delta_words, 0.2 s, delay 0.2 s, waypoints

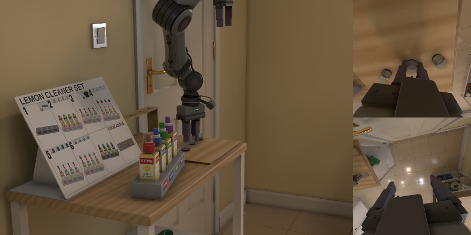R 203 96 2367, 0 100 0, 43 0 90, 94. L 44 476 1862, 0 100 0, 76 0 65, 29. Base. Camera 505, 0 21 98, 100 1 0

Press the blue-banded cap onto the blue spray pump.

R down 1 L left 4 up 53 near 18 tipaway 0 close 11 B500500500
